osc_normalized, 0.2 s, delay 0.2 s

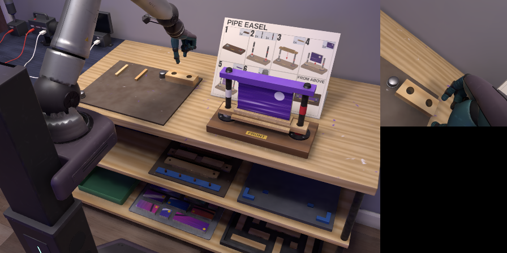R 642 -54 151, -4 0 -100, 100 -2 -4, 27, tips 15 18 125, 15 76 125, 6 44 74, -10 40 66, -21 39 60. Base. Camera -499 -653 847, 69 35 -63, 42 -91 -4

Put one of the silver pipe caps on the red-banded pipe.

[0.083, 0.227, -0.124, -0.001, -0.008, 0.001, 0.45, 0.000, 0.000, 0.000, 0.000, 0.000, 0.000, 0.000, 0.000, 0.000, 0.000, 0.000, 0.000, 0.000, 0.000, 0.000, 0.000, 0.000, 0.000]
